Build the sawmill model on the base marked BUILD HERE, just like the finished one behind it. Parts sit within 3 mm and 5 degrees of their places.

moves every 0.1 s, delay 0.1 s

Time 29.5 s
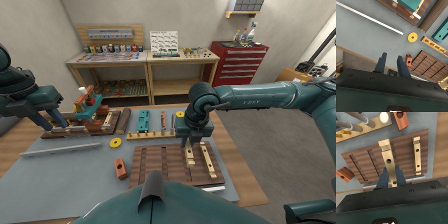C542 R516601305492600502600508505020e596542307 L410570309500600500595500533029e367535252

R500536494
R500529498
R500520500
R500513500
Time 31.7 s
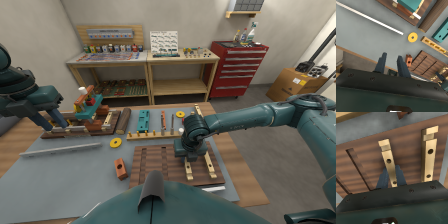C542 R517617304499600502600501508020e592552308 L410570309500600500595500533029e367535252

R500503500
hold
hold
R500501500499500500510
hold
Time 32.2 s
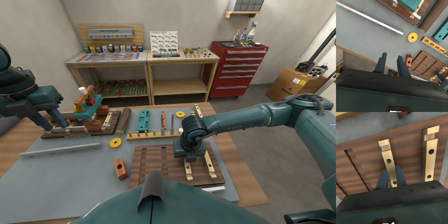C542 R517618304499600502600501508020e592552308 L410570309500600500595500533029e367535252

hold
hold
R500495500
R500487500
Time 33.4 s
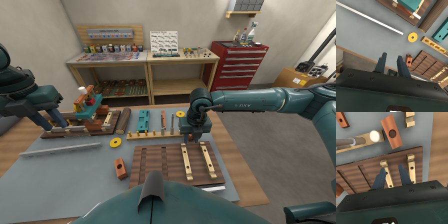C542 R524605325499600500600501507036e598543305 L410569309500600500595500533029e367535252

R519498555
R519498554500501500500
R518501549
R515505543
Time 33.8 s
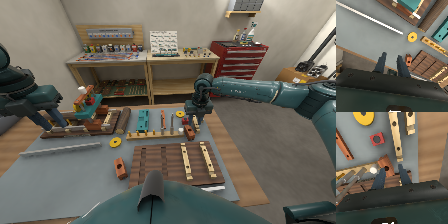C542 R533604349499600500600501506036e595543307 L410569309500600500595500533029e367535252

R511510533
R506517520
R502520509
R500516503
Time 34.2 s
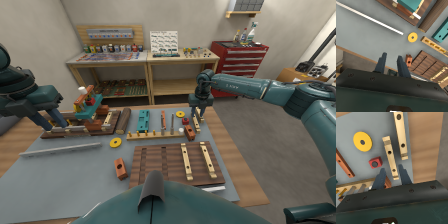C542 R537609361499600500600501506036e591546309 L410569309500600500595500533029e367535252

R500509500
R500503500
hold
hold
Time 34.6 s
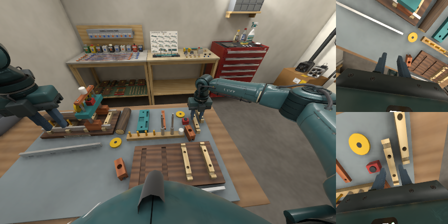C542 R537613362499600501600501506036e591547309 L410569309500600500595500533029e367535252

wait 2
R500510500
R499520500500501500500
R499520500
R500513500
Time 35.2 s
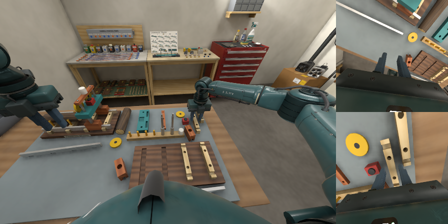C542 R537618362499600500600501505036e590550309 L410569309500600500595500533029e367535252

R500507500
hold
hold
R500499500500500500474
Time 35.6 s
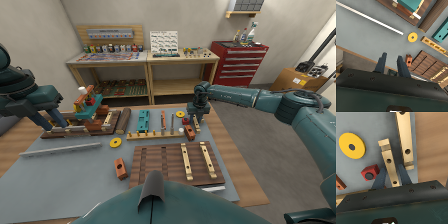C542 R537621362499600500600501505036e590551309 L410569309500600500595500533029e367535252

hold
hold
hold
hold
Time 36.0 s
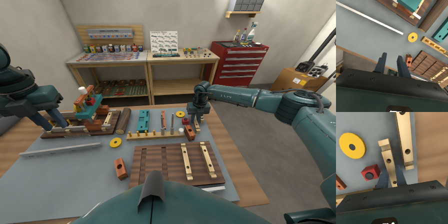C542 R537621362499600500600501505020e590551309 L410569309500600500595500533029e367535252

hold
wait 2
R500489500
R500476499
R498462497e504480500
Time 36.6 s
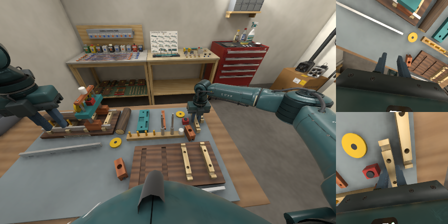C542 R537616362499600501600501505020e591549309 L410569309500600500595500533029e367535252

R496453493500500501500
R489450484
R481453473500500501500
R473459464500500501500
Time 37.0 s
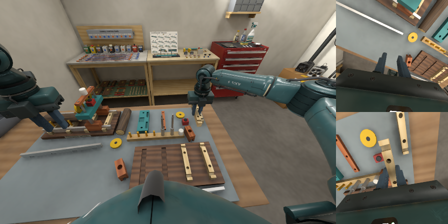C542 R532596355497600501600502505020e594540308 L410570309500600500595500533029e367535251

R470466459
R467472455499500501500
R465476453500500502500e490485504
R465479453500500502500
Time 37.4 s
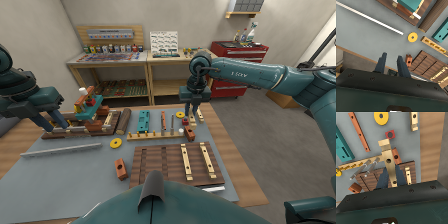C542 R518582335496600502600504505020e591533309 L410570309500600500595500533029e367535251

R465479452
R464482452499501502500
R464489452
R466504455500500502500
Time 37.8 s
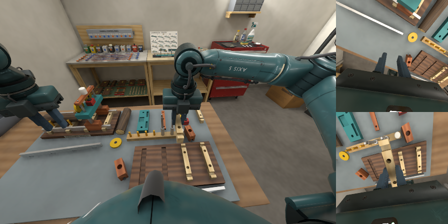C542 R501575312494600501600506505020e582528313 L410570309500600500595500533029e367535252

R470522460
R481542475
R491554490e491525505
R498555498
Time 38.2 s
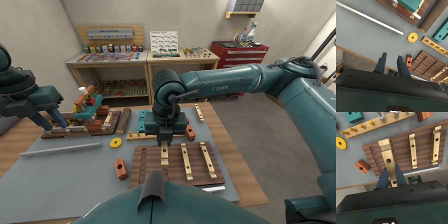C542 R494594302493600501600507505020e572534316 L410569309500600500595500533029e367535252

R500549500500500501500
R500540500
R500532500
R500522500
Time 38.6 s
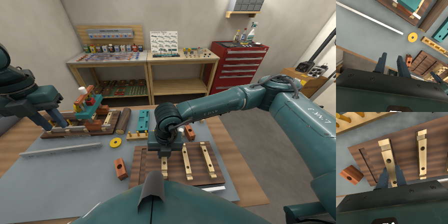C542 R494609302492600501600508504020e572545316 L410569309500600500595500533029e367535252

R500514500
hold
R500501500
hold
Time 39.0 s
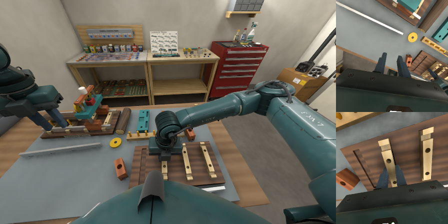C542 R494613302492600501600508504020e572547316 L410569309500600500595500533029e367535252

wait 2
R500504500500498500500
R500508499500496500500
R500508499500497500500
R500505499
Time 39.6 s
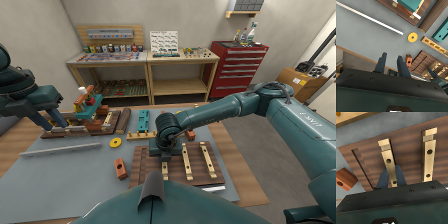C542 R494616302492600501599508508020e571548316 L410569309500600500595500533029e367535252

R501503499
R502502498
R503502498
R503502498500500499500
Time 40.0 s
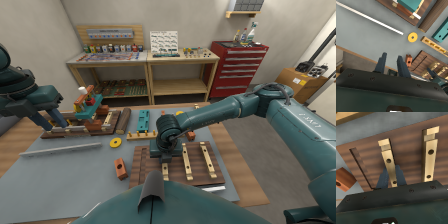C542 R494616302492600501599508508020e572548316 L410569309500600500595500533029e367535252

R501503499499500497500
R500503500499499495500
R500502500500499495500
R500502500500500496500
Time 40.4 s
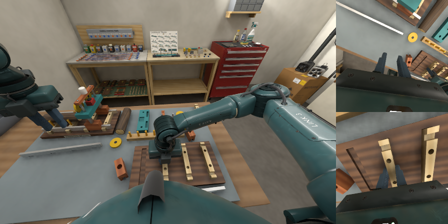C542 R494617302497600500600503508020e569548316 L410569309500600500595500533029e367535252

R500502500
R500503500
hold
hold
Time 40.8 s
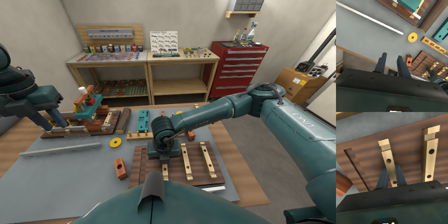C542 R494618302499600500600501508020e567549317 L410569309500600500595500533029e367535252

R500501500500500500510
hold
hold
hold
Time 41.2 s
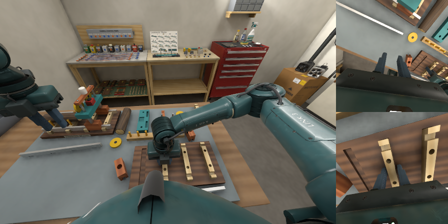C542 R494618302499600500600501508030e567549317 L410569309500600500595500533029e367535252

R500498500
R500490500
R501481501
R502474503
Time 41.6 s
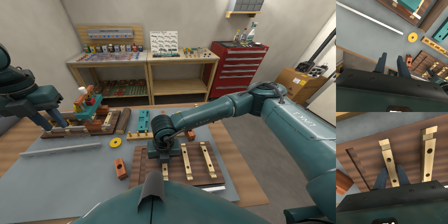C542 R494614302499600500600501508030e568546317 L410569309500600500595500533029e367535252

R506471508
R515472522
R524476537500500500506
R530485546
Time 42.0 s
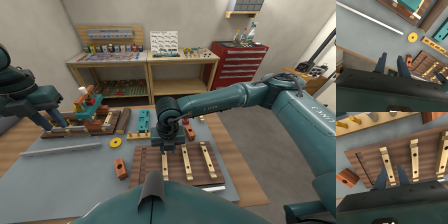C542 R502601314499600500600501508036e576540315 L410569309500600500595500533029e367535252

R534493551
R535498553
R535499553
R535500552e515497493
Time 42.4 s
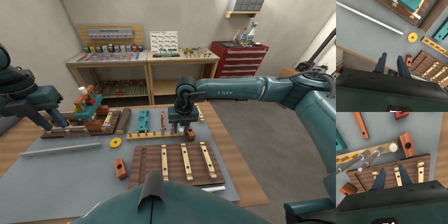C542 R516600334499600500600501508036e588539311 L410569309500600500595500533029e367535252

R534500552
R535499553
R534499552
R534500552
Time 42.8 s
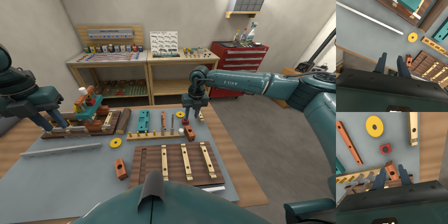C542 R531600357498600500600502508036e591539310 L410570309500600500595500533029e367535251

R533503551500500500500
R529510546
R524518538
R515524525501500499500
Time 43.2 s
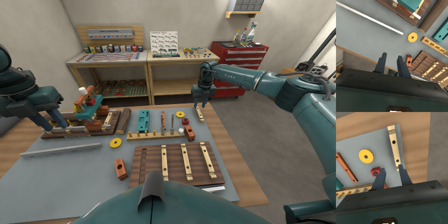C542 R545605379498600500600502508036e584542312 L410570309500600500595500533029e367535251

R506526513
R501522505
R499515501
R499507500
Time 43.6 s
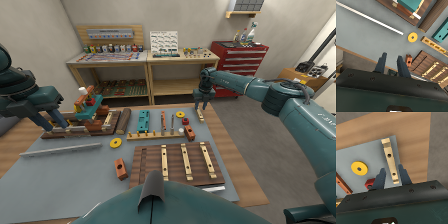C542 R546613381499600500600501508036e580547314 L410570309500600500595500533029e367535251

hold
hold
hold
hold
R500510500
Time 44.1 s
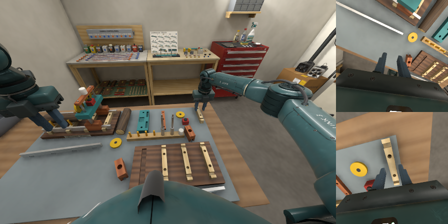C542 R546614381499600500600501508036e580547314 L410570309500600500595500533029e367535252

R500519501
R500519501
R500514500
R500507500
